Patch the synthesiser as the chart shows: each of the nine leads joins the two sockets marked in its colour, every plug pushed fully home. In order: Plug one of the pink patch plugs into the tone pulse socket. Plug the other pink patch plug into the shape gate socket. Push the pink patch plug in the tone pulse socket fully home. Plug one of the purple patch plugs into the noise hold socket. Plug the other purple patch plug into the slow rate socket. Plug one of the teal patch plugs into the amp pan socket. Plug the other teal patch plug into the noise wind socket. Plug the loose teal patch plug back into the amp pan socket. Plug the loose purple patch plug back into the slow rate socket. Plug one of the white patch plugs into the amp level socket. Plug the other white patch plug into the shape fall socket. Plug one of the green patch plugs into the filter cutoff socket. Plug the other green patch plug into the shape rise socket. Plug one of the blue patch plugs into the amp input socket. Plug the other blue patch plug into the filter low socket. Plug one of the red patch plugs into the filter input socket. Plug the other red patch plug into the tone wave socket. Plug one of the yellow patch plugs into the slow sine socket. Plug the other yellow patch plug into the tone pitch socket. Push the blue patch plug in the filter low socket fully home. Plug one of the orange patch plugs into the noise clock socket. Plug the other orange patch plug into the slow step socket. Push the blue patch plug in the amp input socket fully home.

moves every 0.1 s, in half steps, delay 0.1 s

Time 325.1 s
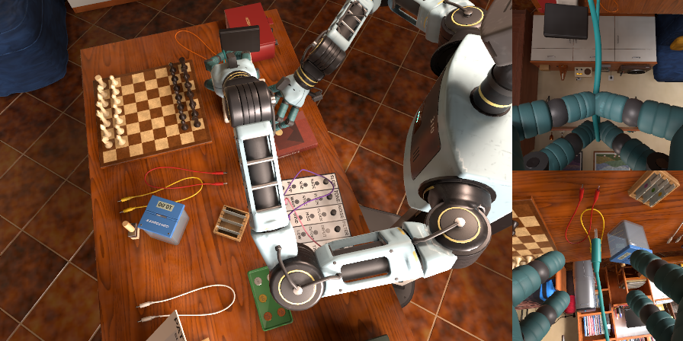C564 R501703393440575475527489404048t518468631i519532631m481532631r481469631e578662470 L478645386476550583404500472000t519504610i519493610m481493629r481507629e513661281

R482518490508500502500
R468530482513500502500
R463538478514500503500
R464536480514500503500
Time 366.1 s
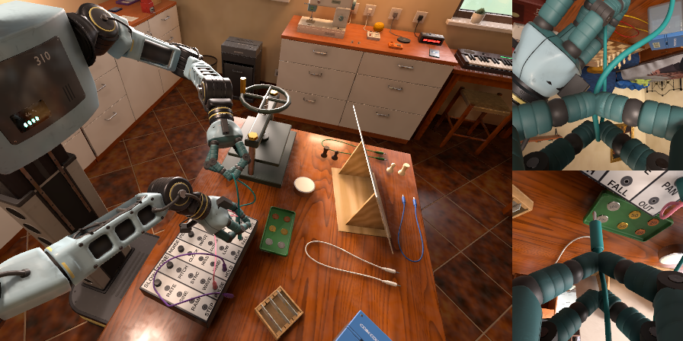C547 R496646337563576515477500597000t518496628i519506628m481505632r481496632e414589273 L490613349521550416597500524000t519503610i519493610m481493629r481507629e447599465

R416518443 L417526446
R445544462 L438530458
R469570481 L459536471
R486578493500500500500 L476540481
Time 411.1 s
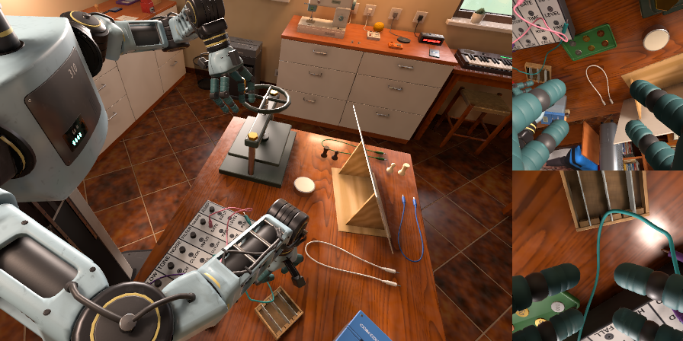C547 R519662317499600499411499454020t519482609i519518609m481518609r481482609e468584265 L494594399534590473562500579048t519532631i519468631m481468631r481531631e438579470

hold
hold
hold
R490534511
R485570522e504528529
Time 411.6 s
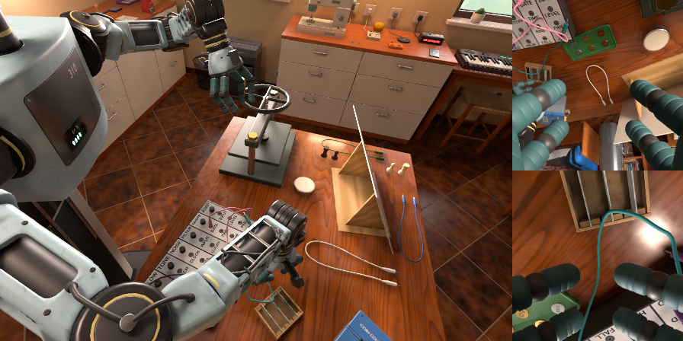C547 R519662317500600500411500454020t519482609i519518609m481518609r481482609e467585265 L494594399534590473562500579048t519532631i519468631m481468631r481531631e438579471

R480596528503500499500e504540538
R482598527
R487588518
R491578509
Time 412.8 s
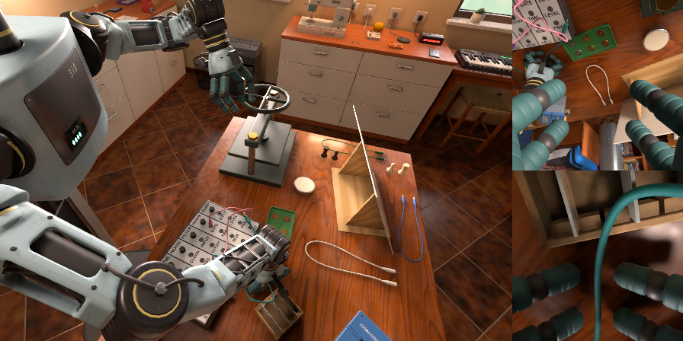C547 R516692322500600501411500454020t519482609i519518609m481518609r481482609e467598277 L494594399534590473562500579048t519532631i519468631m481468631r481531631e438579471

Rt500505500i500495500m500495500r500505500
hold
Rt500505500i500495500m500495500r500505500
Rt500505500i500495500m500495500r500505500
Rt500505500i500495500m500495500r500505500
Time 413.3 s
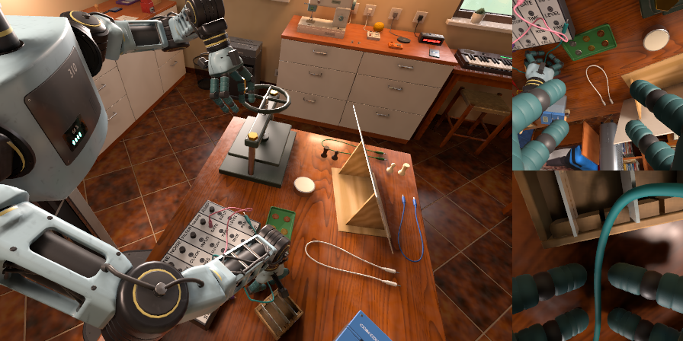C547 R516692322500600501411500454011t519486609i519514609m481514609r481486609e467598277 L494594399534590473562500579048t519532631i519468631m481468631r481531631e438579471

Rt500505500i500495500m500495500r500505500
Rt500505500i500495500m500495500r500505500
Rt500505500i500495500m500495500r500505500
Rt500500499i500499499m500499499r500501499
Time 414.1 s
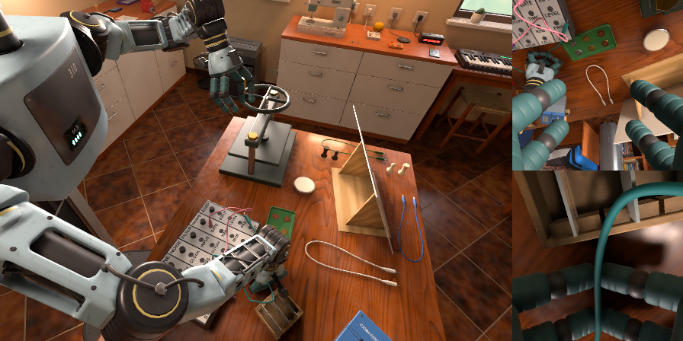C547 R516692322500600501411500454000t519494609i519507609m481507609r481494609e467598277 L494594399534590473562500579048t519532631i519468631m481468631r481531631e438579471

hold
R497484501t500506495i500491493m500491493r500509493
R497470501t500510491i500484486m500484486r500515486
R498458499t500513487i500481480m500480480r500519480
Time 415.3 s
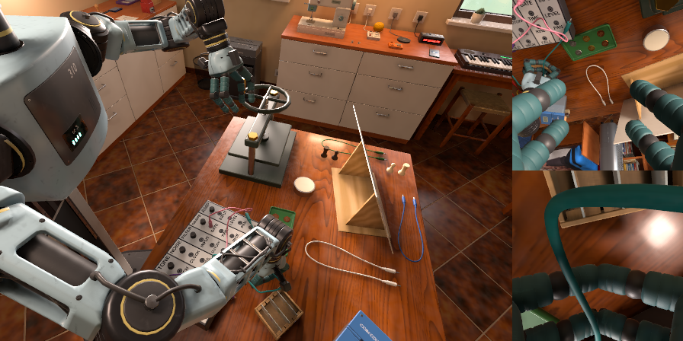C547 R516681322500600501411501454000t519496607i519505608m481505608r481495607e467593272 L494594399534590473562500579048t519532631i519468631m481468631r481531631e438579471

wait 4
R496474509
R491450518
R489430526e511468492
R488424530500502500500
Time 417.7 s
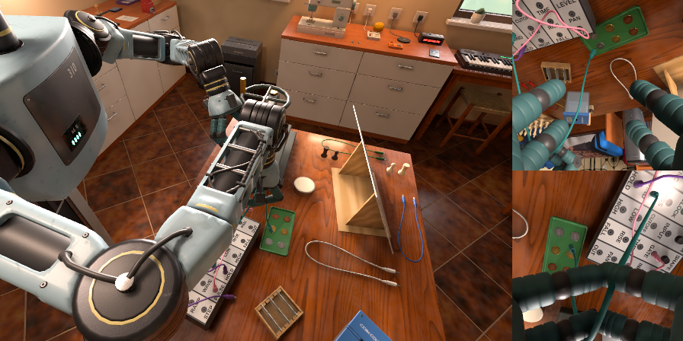C547 R506620340501600500400501498000t519497607i519507611m481505608r481495607e473571271 L494617382537584459573501568048t519532631i519468631m481468631r481532631e435591468

R496458500 L496596436488518488500
R496482498499500502500i500480478 L496574449490514488500
Rm500481481 L496544467
hold
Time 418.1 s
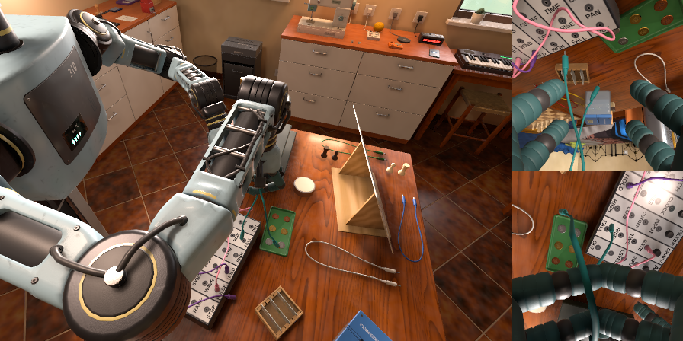C547 R506611340500600500400500498000t519497607i519506610m481505608r481496608e474567272 L494633371537578449580501560048t519532631i519468631m481468631r481532631e434601463

L496506494
hold
hold
hold
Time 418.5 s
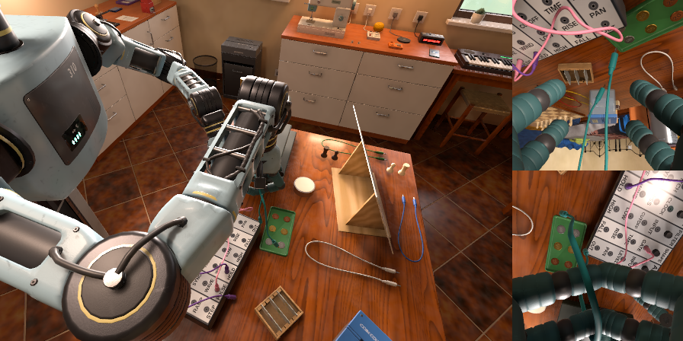C547 R506611340500600500400500498000t519497607i519506610m481505608r481496608e474567272 L494636369538576448581500559048t519532631i519468631m481468631r481532631e433602462

hold
hold
L499500497
hold
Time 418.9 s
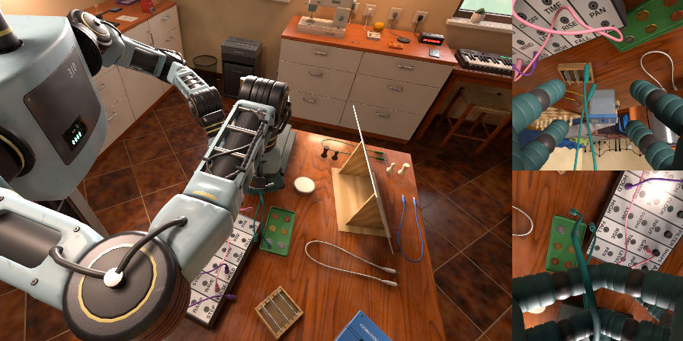C547 R506611340500600500400500498000t519497607i519506610m481505608r481496608e474567272 L494636369538576448581500559048t519532631i519468631m481468631r481532631e433602462

hold
hold
hold
hold
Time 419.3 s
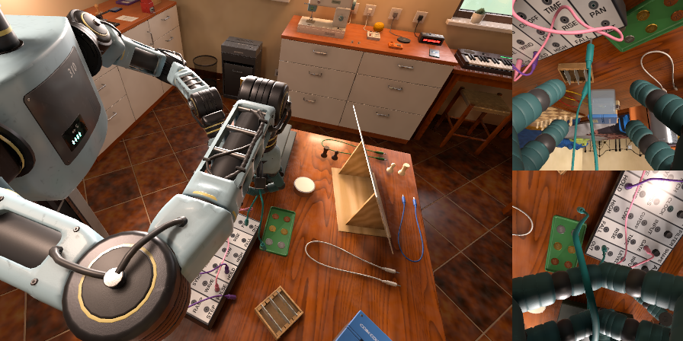C547 R506611340500600500400500498000t519497607i519506610m481505608r481496608e474567272 L494636368538576448581500559048t519532631i519468631m481468631r481532631e433602462

hold
hold
hold
hold
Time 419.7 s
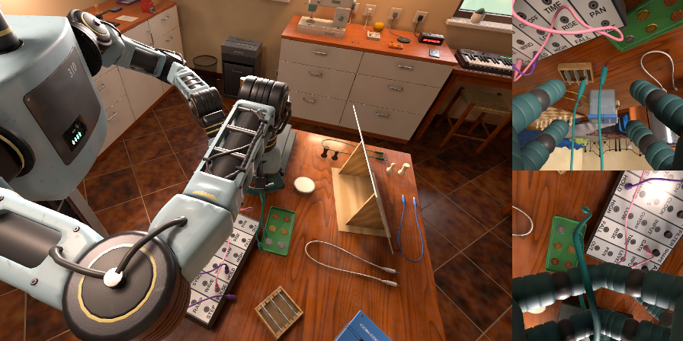C547 R506611340500600500400500498000t519497607i519506610m481505608r481496608e474567272 L494636368538576448581500559048t519532631i519468631m481468631r481532631e433602462

hold
hold
hold
hold
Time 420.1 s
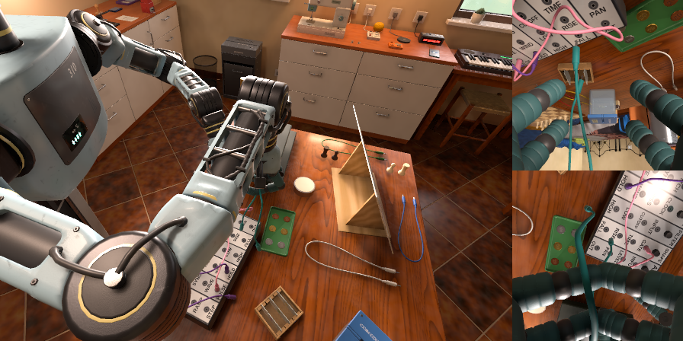C547 R506611340500600500400500498000t519497607i519506610m481505608r481496608e474567272 L494636368538576448581500559048t519532631i519468631m481468631r481532631e433602462

hold
hold
hold
hold
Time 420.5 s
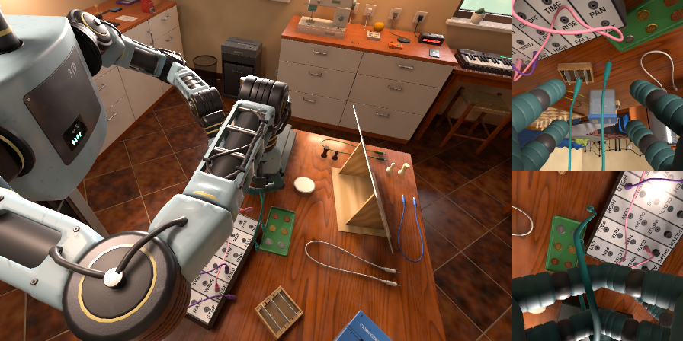C547 R506611340500600500400500498000t519497607i519506610m481505608r481496608e474567272 L494636368538576448581500559048t519532631i519468631m481468631r481532631e433602462

hold
hold
hold
hold
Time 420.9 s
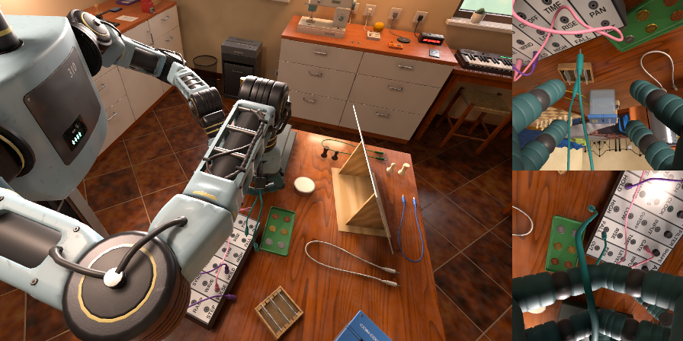C547 R506611340500600500400500498000t519497607i519506610m481505608r481496608e474567272 L494636368538576448581500559048t519532631i519468631m481468631r481532631e433602462

hold
hold
hold
hold
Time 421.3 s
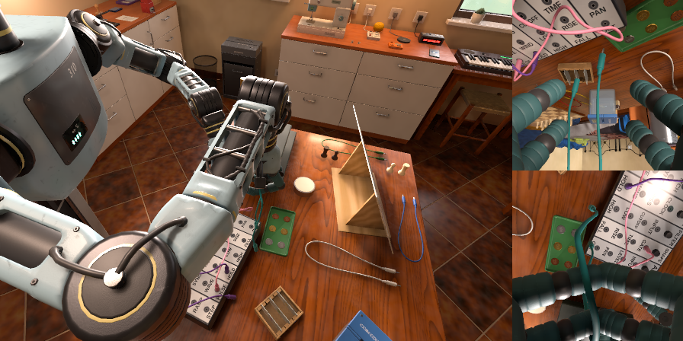C547 R506611340500600500400500498000t519497607i519506610m481505608r481496608e474567272 L494636368538576448581500559048t519532631i519468631m481468631r481532631e433602462

hold
hold
hold
hold
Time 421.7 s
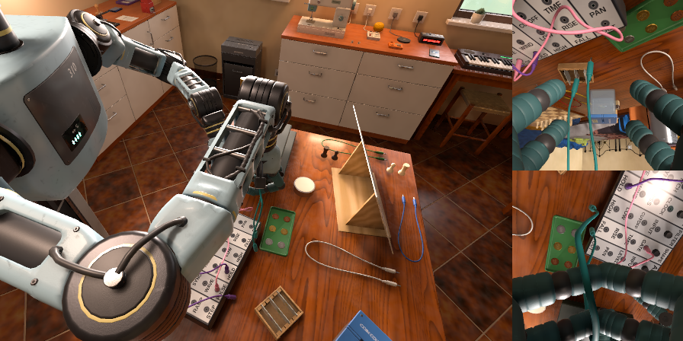C547 R506611340500600500400500498000t519497607i519506610m481505608r481496608e474567272 L494636368538576448581500559048t519532631i519468631m481468631r481532631e433602462

hold
hold
hold
hold
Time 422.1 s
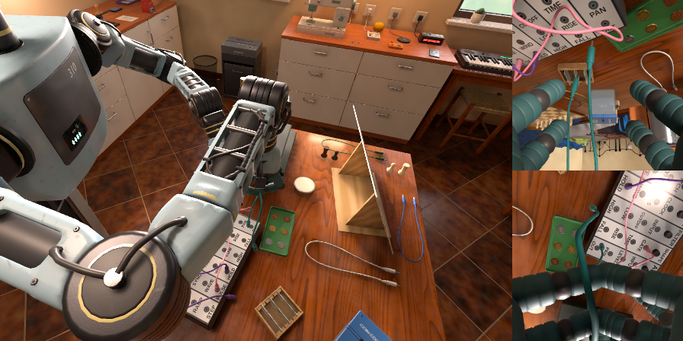C547 R506611340500600500400500498000t519497607i519506610m481505608r481496608e474567272 L494636368538576448581500559048t519532631i519468631m481468631r481532631e433602462

hold
hold
hold
hold
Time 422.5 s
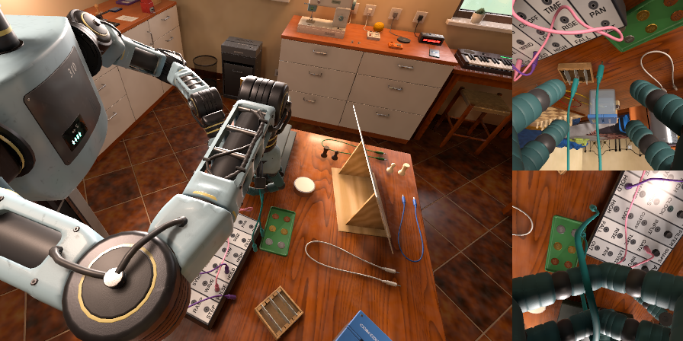C547 R506611340500600500400500498000t519497607i519506610m481505608r481496608e474567272 L494636368538576448581500559048t519532631i519468631m481468631r481532631e433602462

hold
hold
hold
hold
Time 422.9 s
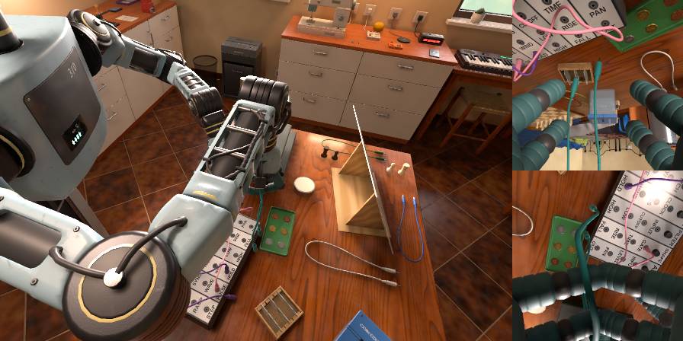C547 R506611340500600500400500498000t519497607i519506610m481505608r481496608e474567272 L494636368538576448581500559048t519532631i519468631m481468631r481532631e433602462

hold
hold
hold
hold
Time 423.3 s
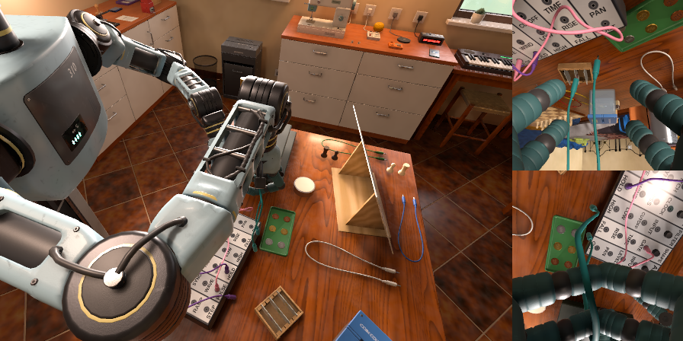C547 R506611340500600500400500498000t519497607i519506610m481505608r481496608e474567272 L494636368538576448581500559048t519532631i519468631m481468631r481532631e433602462

hold
hold
hold
hold
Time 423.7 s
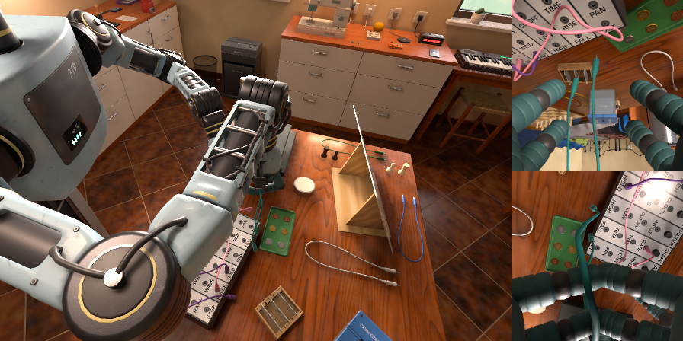C547 R506611340500600500400500498000t519497607i519506610m481505608r481496608e474567272 L494636368538576448581500559048t519532631i519468631m481468631r481532631e433602462

hold
hold
hold
hold
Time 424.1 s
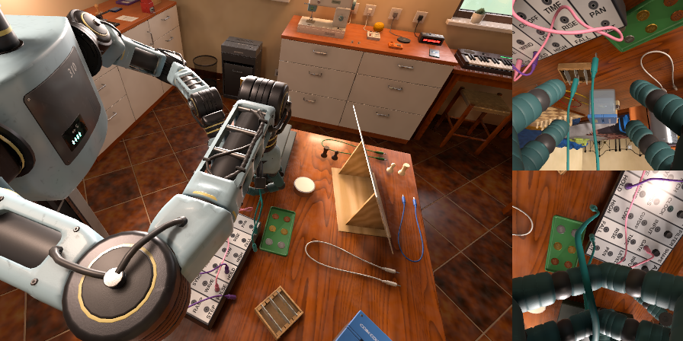C547 R506611340500600500400500498000t519497607i519506610m481505608r481496608e474567272 L494636368538576448581500559048t519532631i519468631m481468631r481532631e433602462

hold
hold
R505470512 L514490522500490500500
R514440522 L530480544500478500500
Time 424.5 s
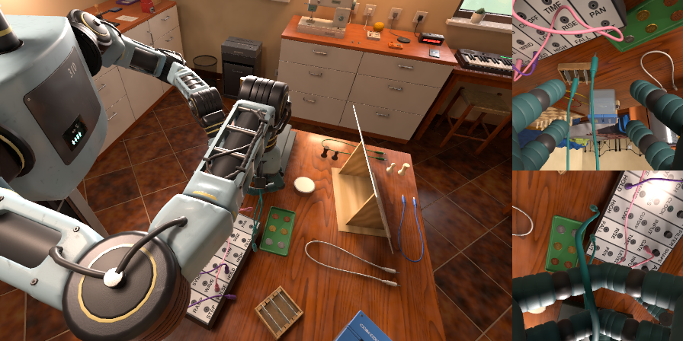C547 R506611340500600500400500498000t519497607i519506610m481505608r481496608e474567272 L495636369538576448581500559048t519532631i519468631m481468631r481532631e433602462

R520416532e516456546 L541474562500470500500
R521410535e514450549 L543472566500468500500
R519412534503502499500e509440545 L539476557500472500500
R520418532508504497500e503444535 L530482544500476500500
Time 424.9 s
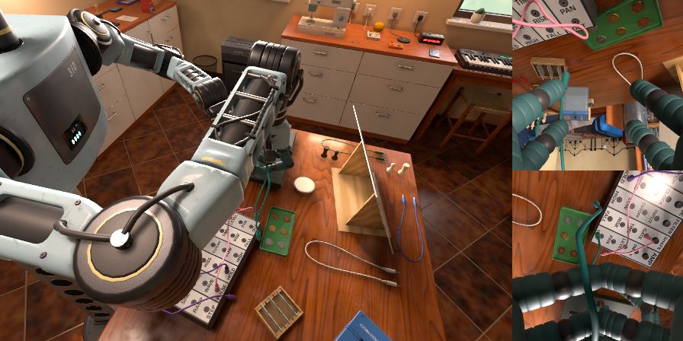C547 R509598345499600500400499499000t519497607i519506610m481505608r481496608e476561278 L502632378546576454571500571048t519532631i519468631m481468631r481532631e432600464

R521430530520512492500e497460510 L518488527e503488508
R521446530533522487500
R522460528545528482500
R520468528552532481500
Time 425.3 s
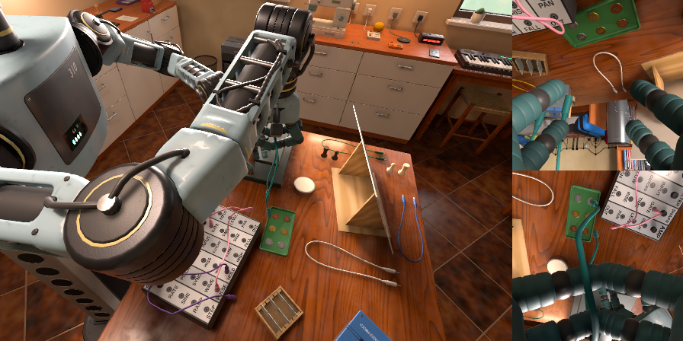C547 R513587351504599512400504507000t519497607i519506610m481505608r481496608e476554281 L505630383549577458564501576048t519532631i519468631m481468631r481532631e431598466

R520470528554534480500
R519472529554534482500
R518472531554534482500
R518472531554534482500
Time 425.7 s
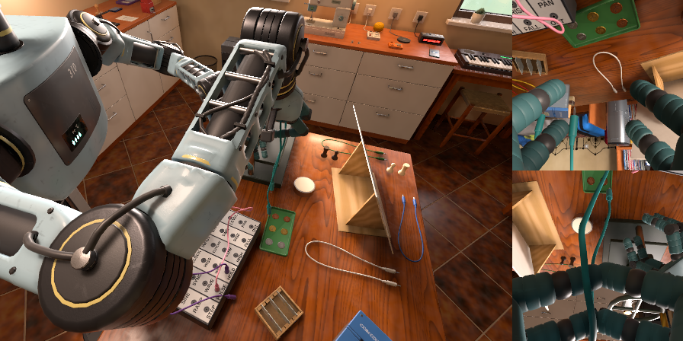C547 R518582357520590538404509528000t519497607i519506610m481505608r481496608e474557273 L505630383549577458564500576048t519532631i519468631m481468631r481532631e431598466

R520474532554534480500
R520474532554534480500
R520474532554534480500
R517476533554532480500
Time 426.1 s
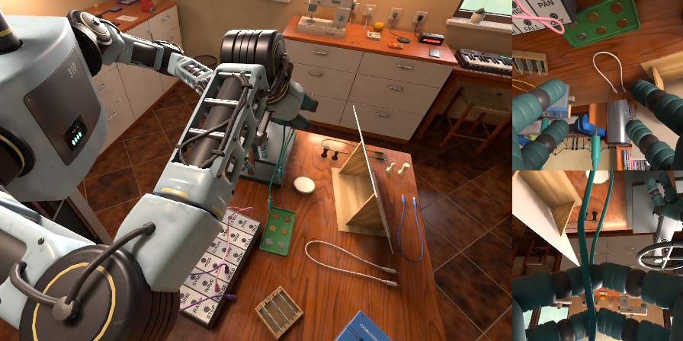C547 R522577363539573557413508549000t519497607i519506610m481505608r481496608e471562267 L505630383549577458564500576048t519532631i519468631m481468631r481532631e431598466

R513478529546526483500
R509482522537520487500r500519481
R503488513524512492500
hold
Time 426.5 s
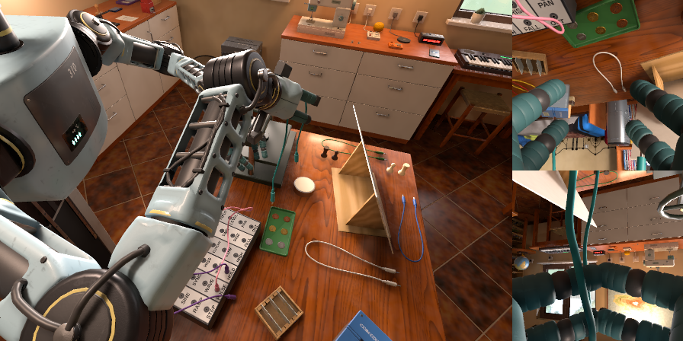C547 R525573368554553566422501563000t519497607i519506610m481505608r481496608e470567264 L505630383549577458564500576048t519532631i519468631m481468631r481532631e431598466

R497498501
hold
hold
hold
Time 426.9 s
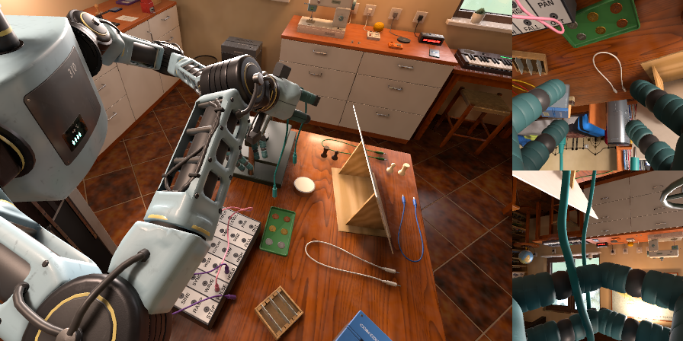C547 R525573368555550567423500564000t519497607i519506610m481505608r481496608e469569263 L505630383549577458564500576048t519532631i519468631m481468631r481532631e431598466

hold
hold
hold
hold
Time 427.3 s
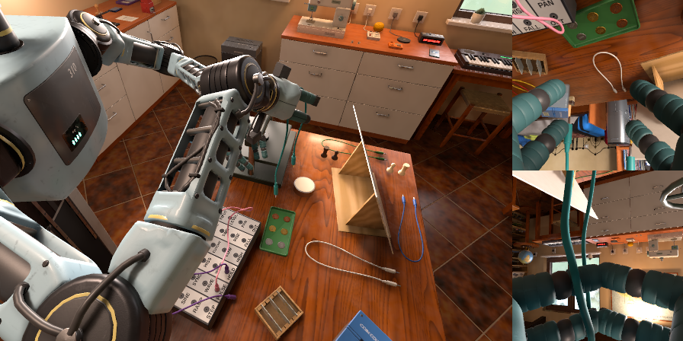C547 R525573368555550567423500564000t519497607i519506610m481505608r481496608e469569263 L505630383549577458564500576048t519532631i519468631m481468631r481532631e431598466

hold
hold
hold
hold
